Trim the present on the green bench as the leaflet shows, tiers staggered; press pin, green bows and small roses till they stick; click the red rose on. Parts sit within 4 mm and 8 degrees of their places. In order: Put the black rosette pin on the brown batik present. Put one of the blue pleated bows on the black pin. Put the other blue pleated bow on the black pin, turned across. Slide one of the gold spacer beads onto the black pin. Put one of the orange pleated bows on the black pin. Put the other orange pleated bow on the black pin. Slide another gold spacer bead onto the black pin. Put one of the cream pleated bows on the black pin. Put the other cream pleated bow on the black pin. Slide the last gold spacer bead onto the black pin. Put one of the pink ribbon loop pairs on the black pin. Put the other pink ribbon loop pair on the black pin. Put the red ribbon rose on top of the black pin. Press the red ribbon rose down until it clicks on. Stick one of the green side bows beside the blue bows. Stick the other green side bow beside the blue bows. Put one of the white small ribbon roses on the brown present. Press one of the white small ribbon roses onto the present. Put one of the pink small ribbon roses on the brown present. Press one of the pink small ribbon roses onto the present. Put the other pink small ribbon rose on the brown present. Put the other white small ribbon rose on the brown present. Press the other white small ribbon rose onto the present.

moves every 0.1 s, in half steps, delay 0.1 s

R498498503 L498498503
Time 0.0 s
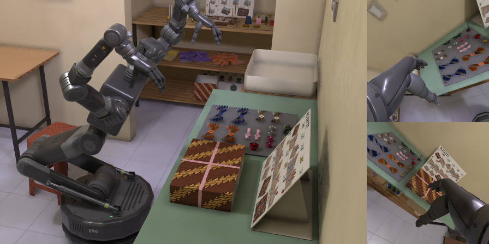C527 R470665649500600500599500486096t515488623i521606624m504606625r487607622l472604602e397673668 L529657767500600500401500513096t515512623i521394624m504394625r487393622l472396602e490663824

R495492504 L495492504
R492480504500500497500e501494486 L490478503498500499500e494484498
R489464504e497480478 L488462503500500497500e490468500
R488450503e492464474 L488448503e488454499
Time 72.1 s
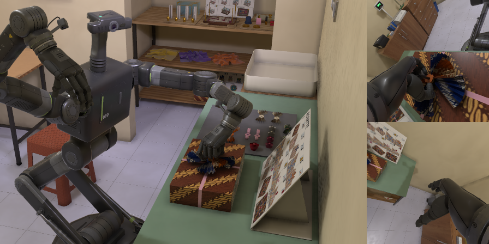C527 R431625530500600500588500452096t515488623i521606624m504606625r487607622l472604602e360629568 L531721612500600500585500552018t517476607i517431608m507456573r490459564l479461558e527679693

L499466502
L499440502500492500500m500500501r500501501
L499420504500476500500
L505418524500458500500
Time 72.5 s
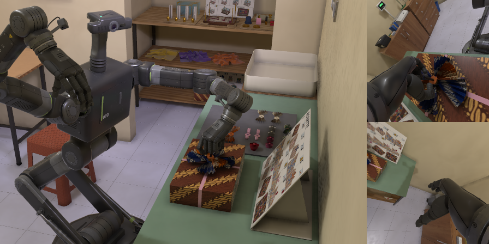C527 R431625530500600500588500452096t515488623i521606624m504606625r487607622l472604602e360629568 L531713612500600500583500555018t517476607i517431608m507456574r490460566l479461559e527676693

L515436554500448500500e522466594
L524460581500442500500e523476622
L529478594500442500500e514484634
L528492596500442500500e505492629
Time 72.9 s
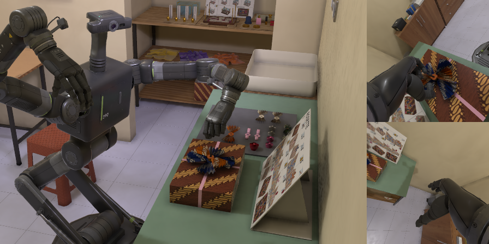C527 R431625530500600500588500452096t515488623i521606624m504606625r487607622l472604602e360629568 L534702622500600500558500581018t517476607i517430608m507456574r490460566l479461559e530669710

L528494596500442500500e494490628
L527498598500442500500
L528500599499442502500
L528504599499442502500
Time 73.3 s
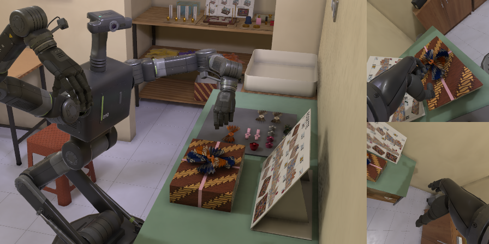C527 R431625530500600500588500452096t515488623i521606624m504606625r487607622l472604602e360629568 L540701641500600500522500597018t517476607i517430608m507456574r490460566l479461559e530668735

L529504597502442501500
L528506596502442501500
L528508596500442500500e458498586
L527514593500442500500
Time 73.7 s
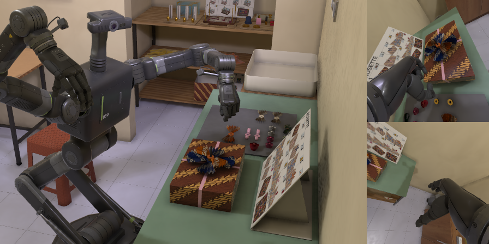C527 R431625530500600500588500452096t515488623i521606624m504606625r487607622l472604602e360629568 L546703660500600500482500598018t517476607i517430608m507456574r490460566l479461559e524669755

L527516593500442500500
L527522593502442501500
L527524590502442501500
L527532588500442500500
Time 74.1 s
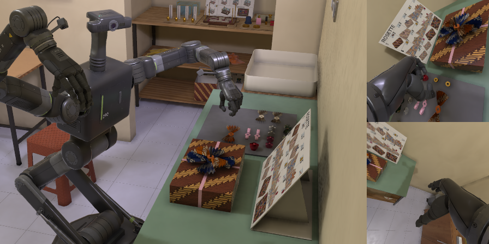C527 R431625530500600500588500452096t515488623i521606624m504606625r487607622l472604602e360629568 L551706678500600500445500584018t517476607i517430608m507456574r490460566l479461559e515670771

L526542585501442498500
L524550578503442500500
L523560572502442501500
L518572559500442500500
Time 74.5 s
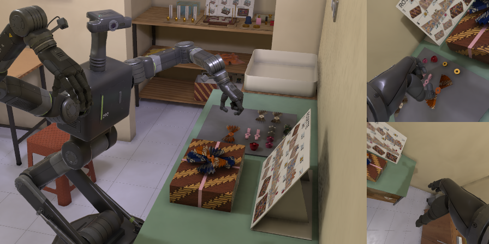C527 R431625530500600500588500452096t515488623i521606624m504606625r487607622l472604602e360629568 L556715695500600500417500556018t517476607i517430608m507456574r490460566l479461559e506674780

L511580541500444500500
L506578525501456498500
L503562510501478498500
L502540504
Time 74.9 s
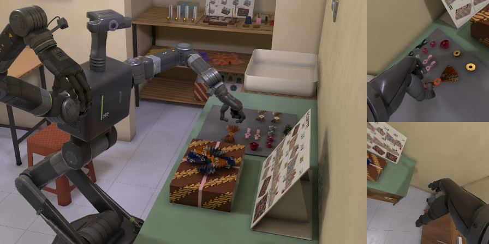C527 R431625530500600500588500452096t515488623i521606624m504606625r487607622l472604602e360629568 L559730703500600500403500525018t517476607i517430608m507456574r490460566l479461559e504677782

L502518501
L500504500500500500500
hold
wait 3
L501498498
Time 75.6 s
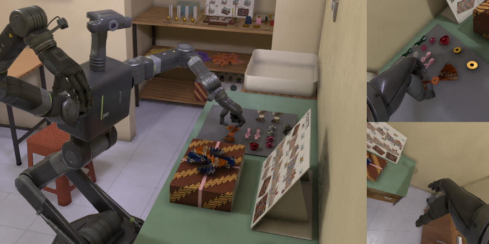C527 R431625530500600500588500452096t515488623i521606624m504606625r487607622l472604602e360629568 L559734703500600500403500524018t517476607i517430608m507456574r490460566l479461559e505678782

hold
L501500498
hold
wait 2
L500514500
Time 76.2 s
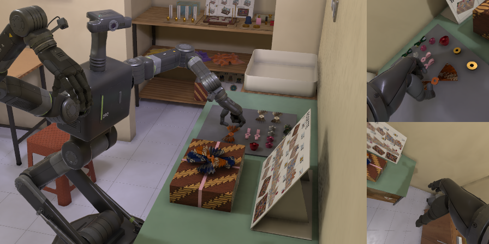C527 R431625530500600500588500452096t515488623i521606624m504606625r487607622l472604602e360629568 L559734702500600500403500524018t517476607i517430608m507456574r490460566l479461559e505678782

L500530500
L497542500e504500498
L500540500
L500530500
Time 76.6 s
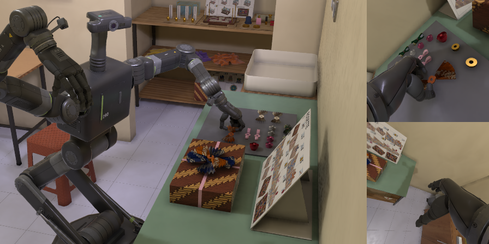C527 R431625530500600500588500452096t515488623i521606624m504606625r487607622l472604602e360629568 L559741702500600500403500524018t517476607i517430608m507456574r490460566l479461559e506679781

L500522500
hold
hold
hold
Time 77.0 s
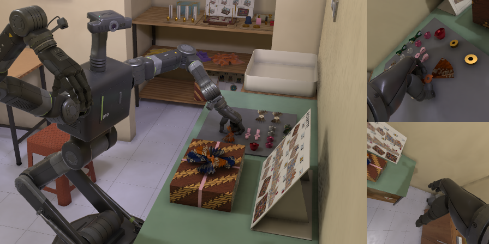C527 R431625530500600500588500452096t515488623i521606624m504606625r487607622l472604602e360629568 L559744702500600500403500524018t517476607i517431607m507456574r490460566l479461559e506679781

hold
hold
Lt500495500i500505500
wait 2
Lt500498500i500505501
hold
